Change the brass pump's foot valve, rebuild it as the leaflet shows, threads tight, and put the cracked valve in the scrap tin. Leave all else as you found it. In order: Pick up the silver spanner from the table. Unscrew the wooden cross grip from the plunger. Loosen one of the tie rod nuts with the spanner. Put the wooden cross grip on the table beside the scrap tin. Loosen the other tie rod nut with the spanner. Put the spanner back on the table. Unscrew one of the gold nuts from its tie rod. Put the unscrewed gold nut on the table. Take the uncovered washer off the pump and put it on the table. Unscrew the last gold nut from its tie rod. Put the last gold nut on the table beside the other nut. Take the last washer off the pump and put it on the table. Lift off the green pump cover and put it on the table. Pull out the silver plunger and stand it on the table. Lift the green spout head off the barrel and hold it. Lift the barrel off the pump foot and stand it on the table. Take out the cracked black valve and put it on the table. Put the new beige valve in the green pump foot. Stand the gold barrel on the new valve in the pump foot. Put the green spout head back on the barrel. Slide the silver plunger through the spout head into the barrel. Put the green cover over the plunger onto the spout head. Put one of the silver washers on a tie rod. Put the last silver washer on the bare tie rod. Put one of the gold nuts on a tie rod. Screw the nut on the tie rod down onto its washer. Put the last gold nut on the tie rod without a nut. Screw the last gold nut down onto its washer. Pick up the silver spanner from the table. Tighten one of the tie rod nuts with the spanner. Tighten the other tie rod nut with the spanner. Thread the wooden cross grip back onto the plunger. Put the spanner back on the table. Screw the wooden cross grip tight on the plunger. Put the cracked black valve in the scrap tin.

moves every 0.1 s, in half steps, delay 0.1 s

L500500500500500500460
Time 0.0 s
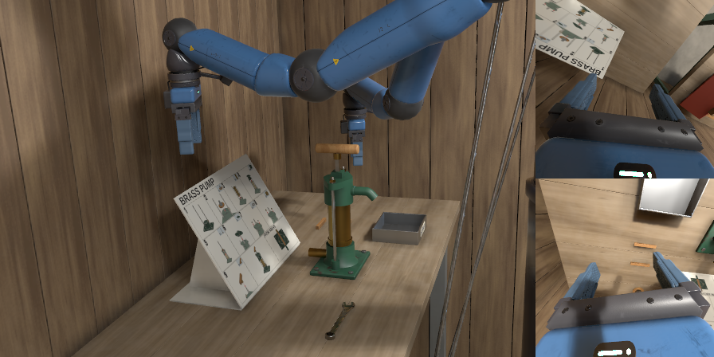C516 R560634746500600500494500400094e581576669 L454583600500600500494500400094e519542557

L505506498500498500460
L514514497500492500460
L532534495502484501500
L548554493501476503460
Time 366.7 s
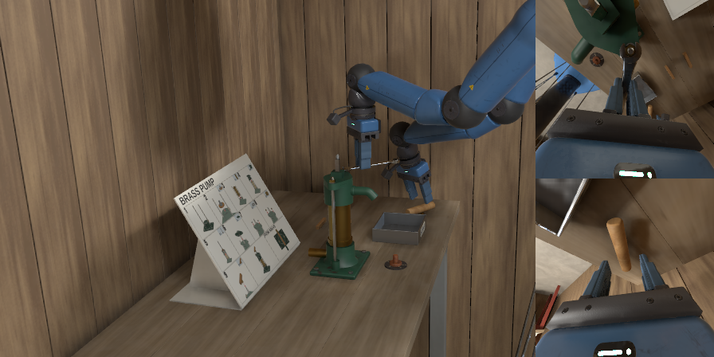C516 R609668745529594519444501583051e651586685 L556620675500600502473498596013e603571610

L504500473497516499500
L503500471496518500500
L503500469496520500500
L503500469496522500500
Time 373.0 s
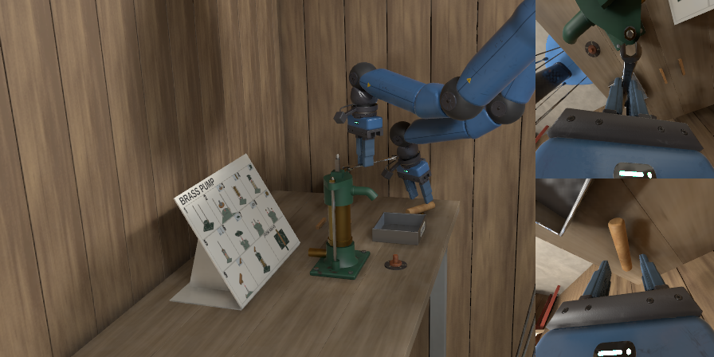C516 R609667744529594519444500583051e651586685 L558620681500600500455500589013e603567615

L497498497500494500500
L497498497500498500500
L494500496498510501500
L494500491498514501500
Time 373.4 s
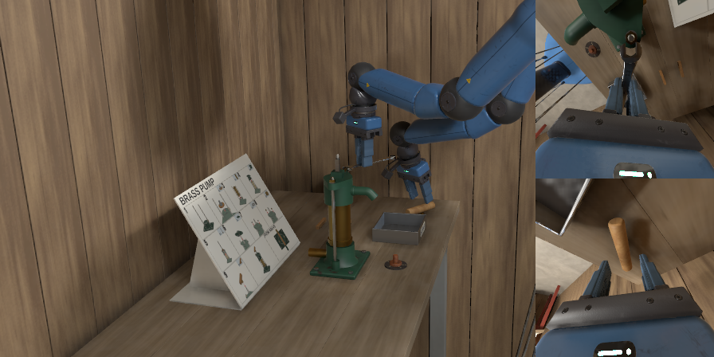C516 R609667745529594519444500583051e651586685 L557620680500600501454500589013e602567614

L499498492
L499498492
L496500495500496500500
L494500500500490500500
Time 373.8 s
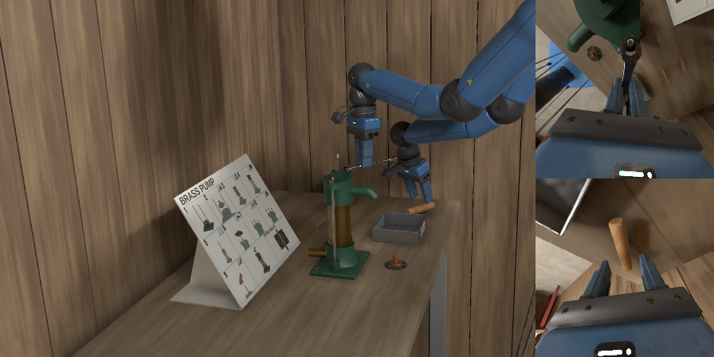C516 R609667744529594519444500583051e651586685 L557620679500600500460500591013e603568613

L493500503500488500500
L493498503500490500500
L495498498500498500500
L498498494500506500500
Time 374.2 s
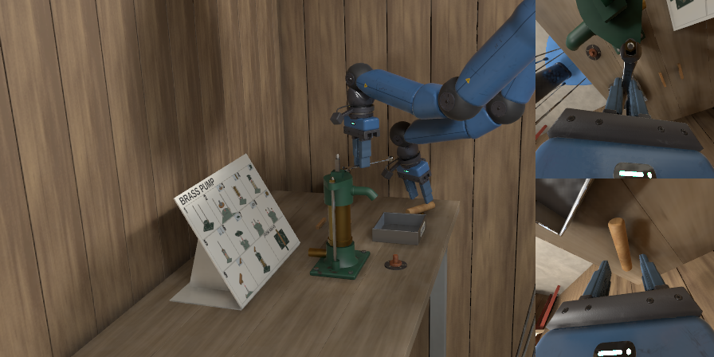C516 R609667744529594519444500583051e651586685 L555620679500600500453500588013e601567614

L499498492500510500500
L497498493500504500500
L497500497500498500500
L497500499
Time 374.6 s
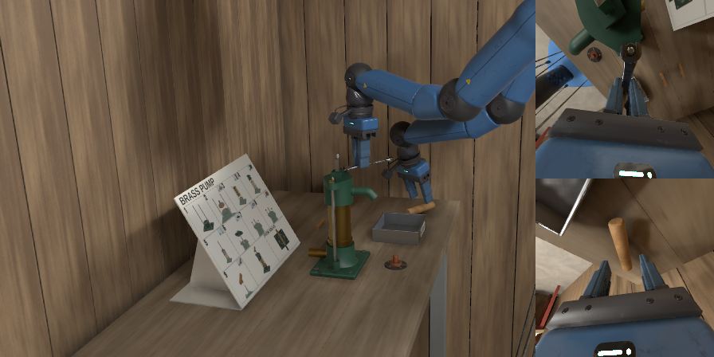C516 R609667744529594519444500583051e651586685 L555620678500600500456500590013e602568613

hold
hold
L499500496
L501500493500506500500
L503502490500510500500
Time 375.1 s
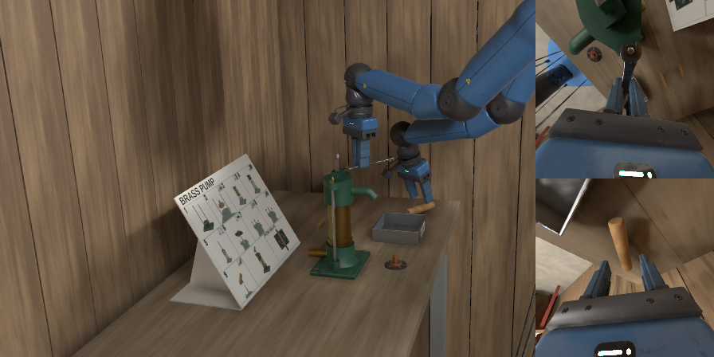C516 R610667745529594519444500583051e651586685 L554620678500600500455500590013e601568613

L504502488500512500500
L505502485498514501500
L507502480497518499500
L508502477497520499500
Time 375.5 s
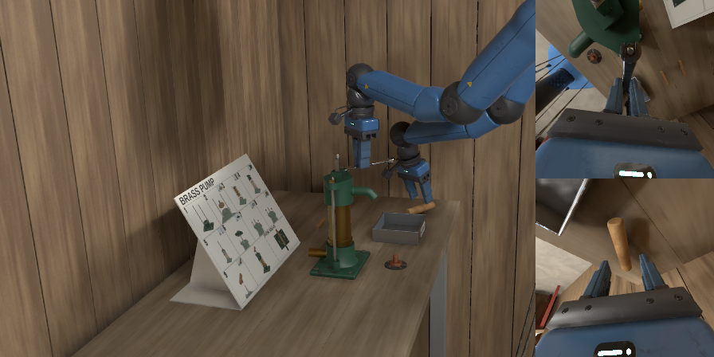C516 R609668745529594519444501583051e651586685 L555620677499600501461499592014e602569612

L509502473497522497500
L510502470497522497500
L509502468495522498500
L509502468495522498500
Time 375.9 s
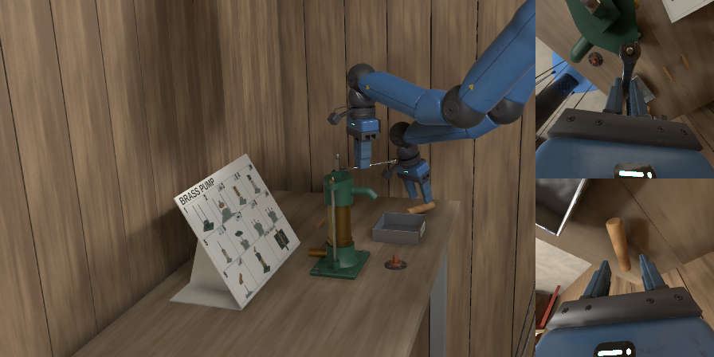C516 R609668745529594518444501583051e651586685 L555620676499600502470498595014e603571610

L506502467495524498500
L506502465495524498500
L504502466495522498500
L504502466493522499500
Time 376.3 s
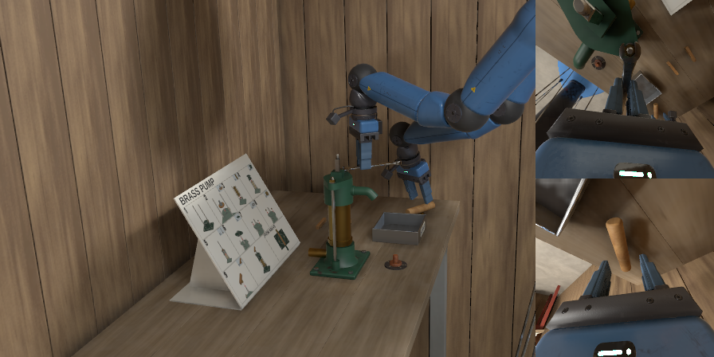C516 R609668745529594518444501583051e651586685 L556620674499600503483497598014e604573608

L504502466493522499500
L501502465494522500500
L499502466494522500500
L499500466494522500500
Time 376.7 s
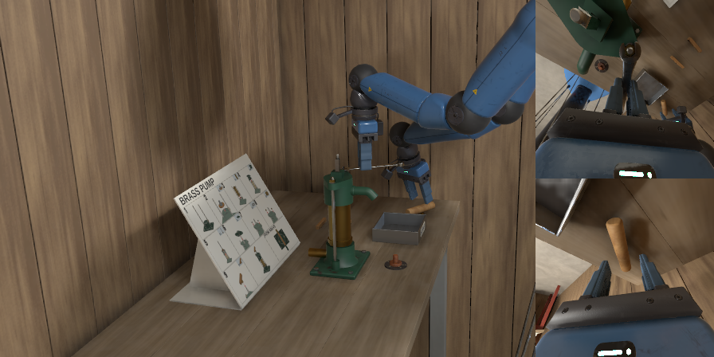C516 R609668745529594518444501583051e651586685 L556620672499600503495497600014e605574607

L497500467494522500500
L497500467494522500500
L497500465494522500500
L496500463493526499500
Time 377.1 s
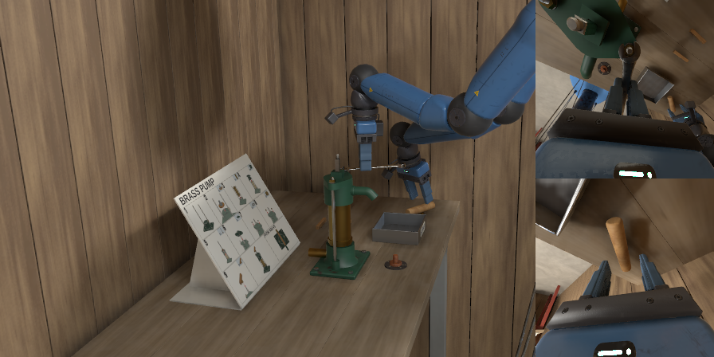C516 R610668745529594518444501583051e651586685 L556620671499600503506497600014e605575606

L494500459491528499500
L494500457492528501500
L499496487502496499500
hold
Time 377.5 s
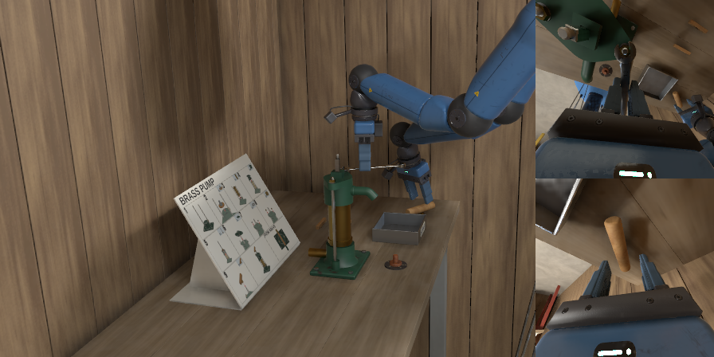C516 R610668746529594518445501583051e651586685 L556620671500600504517496598017e605575605

hold
hold
hold
hold
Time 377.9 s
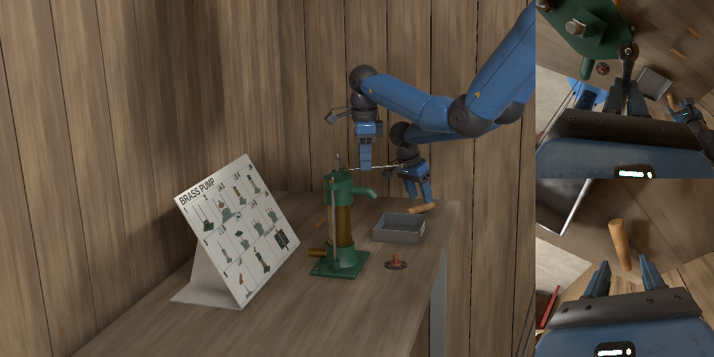C516 R609668745529594519444501583051e651586685 L556620671500600506508494599015e605575605

L499498486492504501500
L497498488490496502500
L496498491489494500500
L496498491489492500500
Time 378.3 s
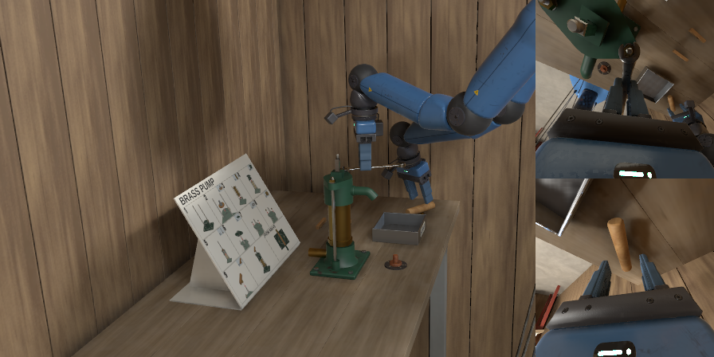C516 R609668745529594519444500583051e651586685 L556620671500600503504497600014e604574607

hold
hold
hold
L496500491
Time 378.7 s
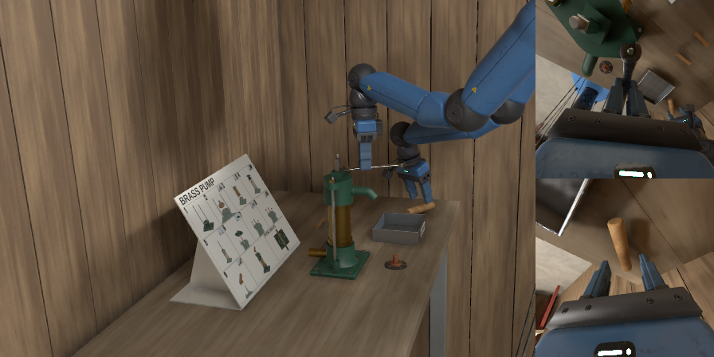C516 R609668745529594519444501583051e651586685 L556620671500600499501501600013e604573608

hold
hold
hold
L495502498500488500500
L494502500500480500500
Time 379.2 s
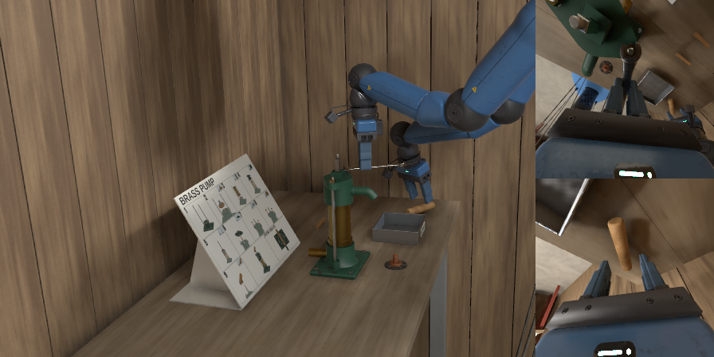C516 R610667745529594519444500583051e651586685 L556620671500600499501501600013e604572608

L494502500500484500500
hold
L495502493498496501500
hold
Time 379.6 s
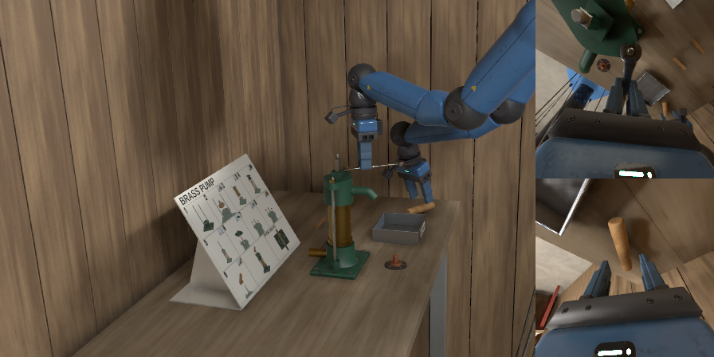C516 R610667745529594519444500583051e651586685 L556620672500600500492500600013e603572609

L495502493
hold
hold
L506502498
L518500502
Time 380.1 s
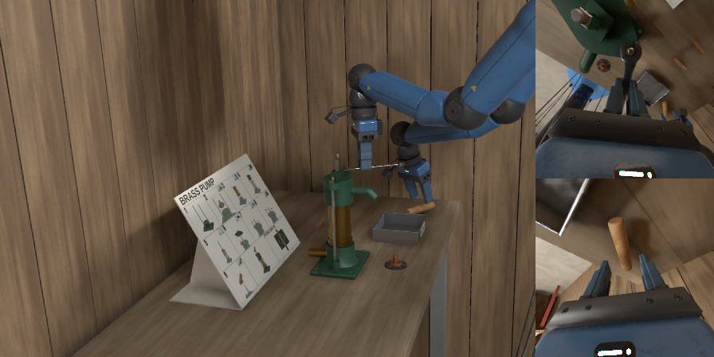C516 R610667745529594519444500583051e651586685 L556620672500600500492500600013e603572609

L530498505
L540492508499498498500
L542486503501492497500
L528482489501480502500
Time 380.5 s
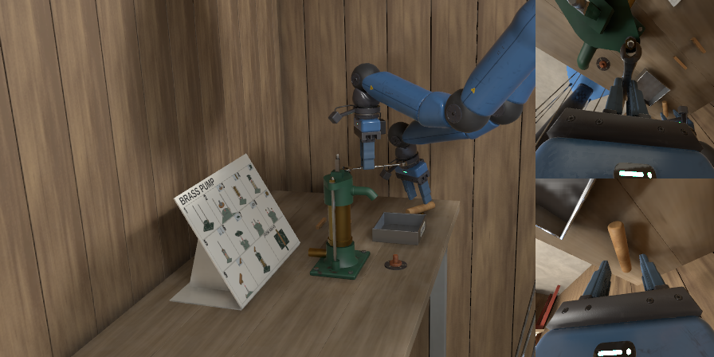C516 R608668744529594519444501583051e651586685 L559620674500600499491501600013e606573609

L514484471503458503500
L503490449505436502500
L490496433507418501500
L485500424509408501500
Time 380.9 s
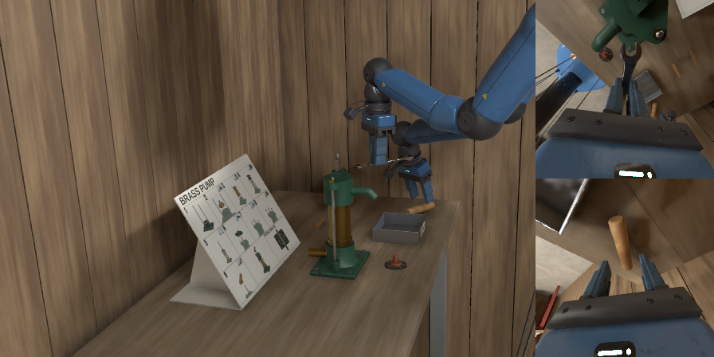C516 R610667745529594519444500583051e651586685 L564616668497600502461498592013e610578604

L485500420509406501500
L488500421511406500500
L487500423511404500500
L485500424510404498500
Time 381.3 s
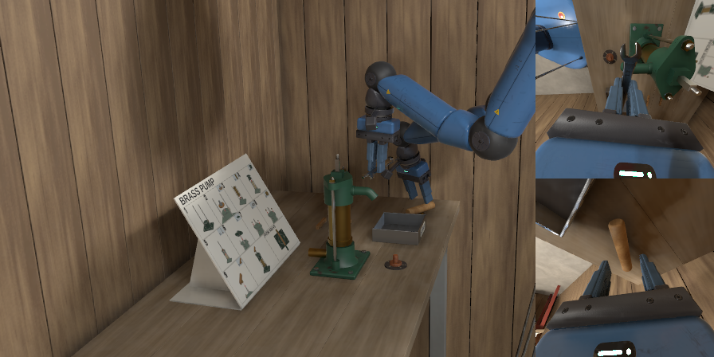C516 R609667744529594519444500583051e651586685 L560616651494600507411492544013e614585590

L479500426512404497500
L475500432513404495500
L469500444512404493500
L463498457510406492500
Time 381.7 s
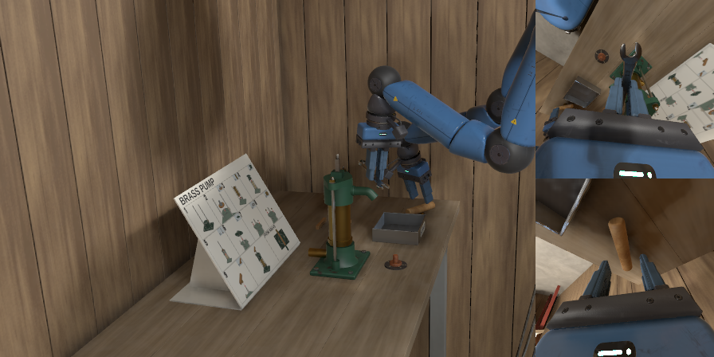C516 R609667744529594519444500583051e651586685 L556616635490599510404493473013e617589580

L456496470506406489500
L450498481506404487500
L444500490506404487500
L441500493504404488500
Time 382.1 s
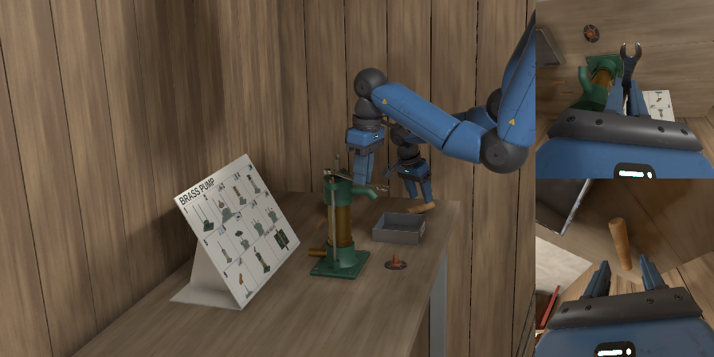C516 R609667744529594519444500583051e651586685 L547616628491599509447503415013e613588580

L441500493502404488500
L441500491500404489500
L443500493498406490500
L445502496497406493500
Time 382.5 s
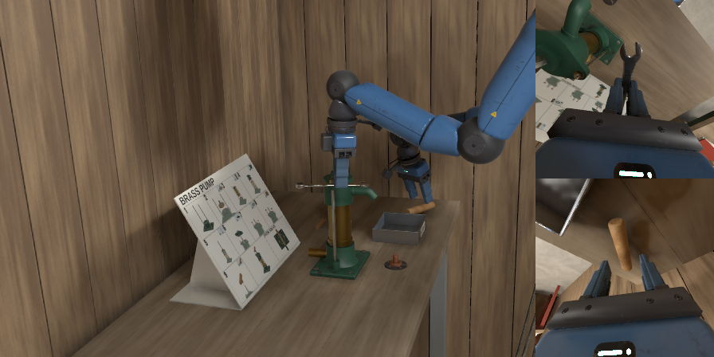C516 R609667744529594519444500583051e651586685 L533617626495600506517506402013e602583584

L452504500498416494500
L460504503499432496500
L476504510499454496500
L491506514499472498500
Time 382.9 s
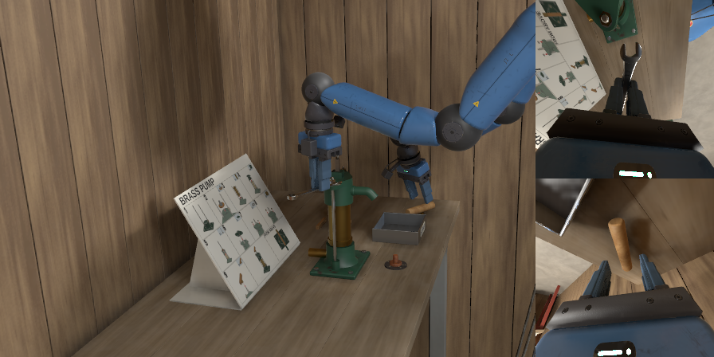C516 R609667744529594519444500583051e651586685 L523618626499600501572502430013e592576587

L503510518
L507508519
L506504510
L501500504500500500500
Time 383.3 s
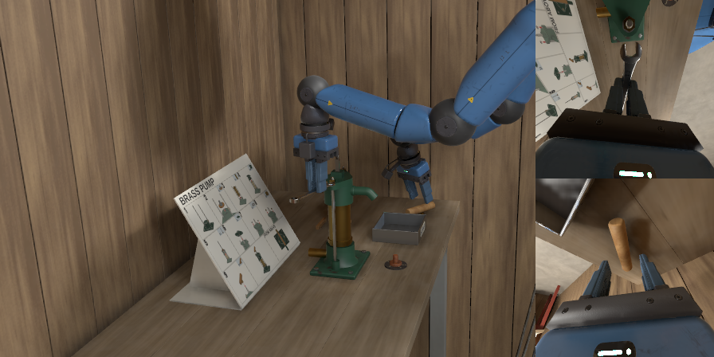C516 R609667744529594519444500583051e651586685 L522620629500600501580501440013e591575589

L500500500
hold
hold
hold
hold
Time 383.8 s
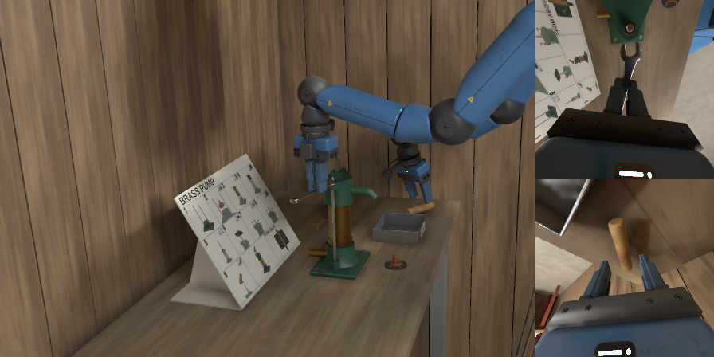C516 R609667744529594519444500583051e651586685 L522620630500600501580501440013e591575590

hold
hold
L503498501
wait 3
L501498504
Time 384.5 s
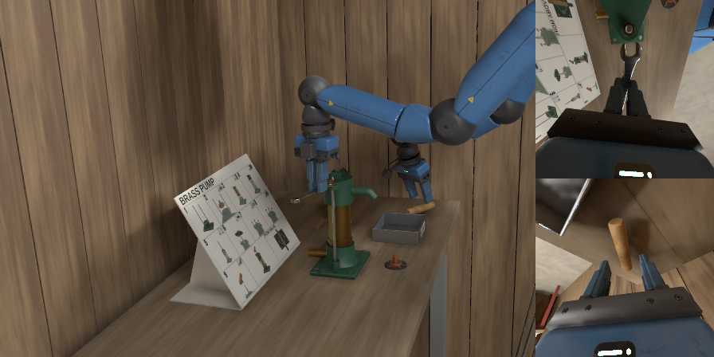C516 R609667744529594519444500583051e651586685 L523620630500600501580501440013e591575590

L503498507498498501500
L504498509
L504498509
L503500507500498500500
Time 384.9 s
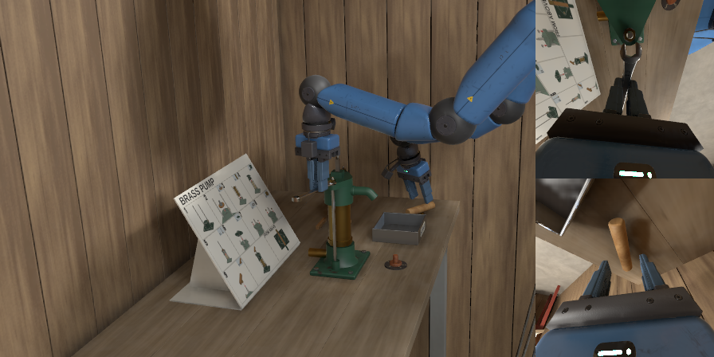C516 R609667744529594519444500583051e651586685 L523620632499600500580500441013e591574591

L502500506500496500500
L501498504500492500500
L503498507500500500500
L502498510500512500500
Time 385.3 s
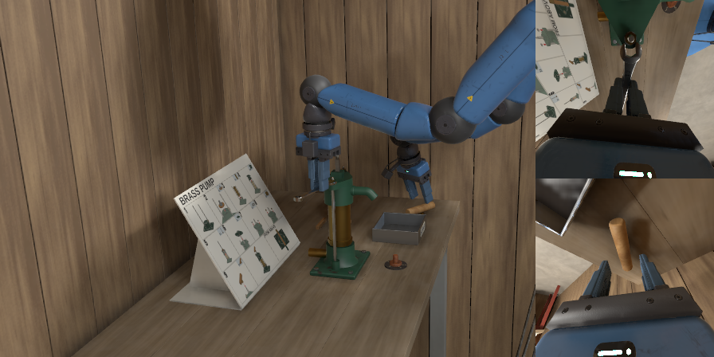C516 R609667744529594519444500583051e651586685 L524620632500600499582500443013e591574591

L501500513500512500500
L499500509500506500500
L498498505
L501498502501494502500
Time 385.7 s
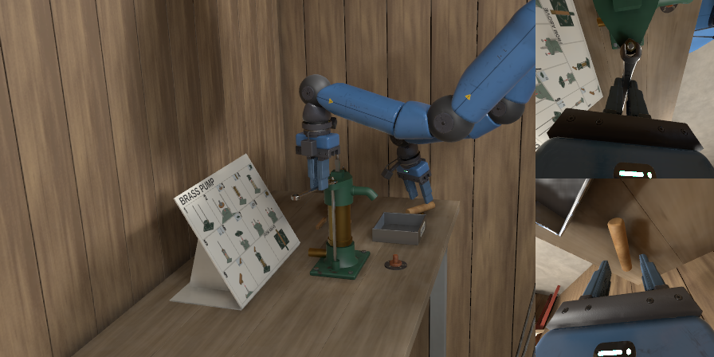C516 R609667745529594519444500583051e651586685 L523620635500600500578500437013e591574592

L506498500501488502500
L508498499500486500500
L509500501
L504500505500500500500
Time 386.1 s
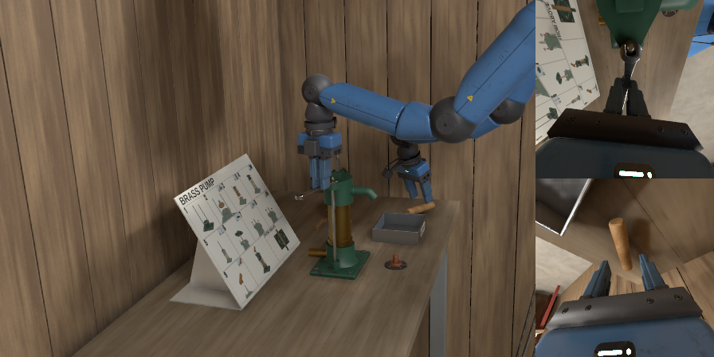C516 R609667744529594519444500583051e651586685 L525620634499600500582500443013e591574592

L501500508500506500500
L500500511500506500500
L502500510
L502500506500498500500
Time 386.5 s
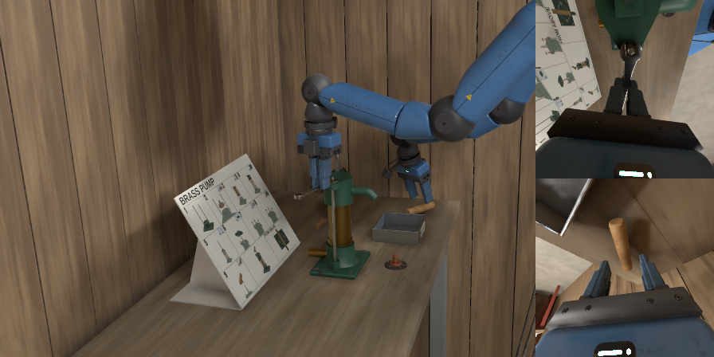C516 R609667744529594519444500583051e651586685 L525620636499600499580500440013e591574593

hold
hold
hold
hold
L499498507500504500500
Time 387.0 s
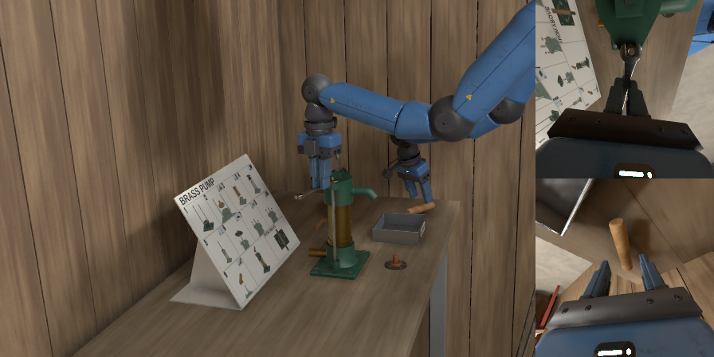C516 R609667744529594519444500583051e651586685 L525620636499600500581500441013e591574593

L495498509500510500500
L491498510501512502500
L490498513503512501500
L489498515503512501500
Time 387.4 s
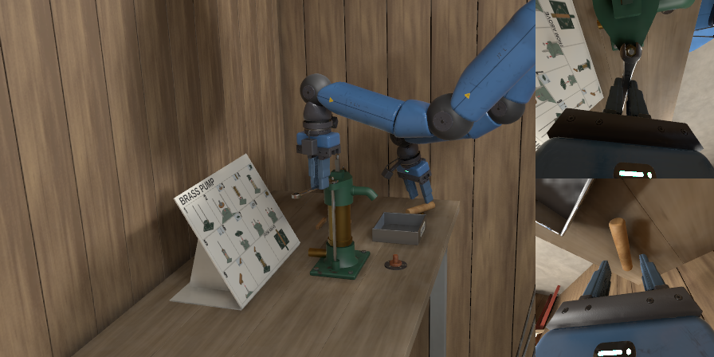C516 R609667744529594519444500583051e651586685 L524620636500600499577500436013e590573594

L487498516503514501500
L486498519503516501500
L485498521503516501500
L483498522503516501500
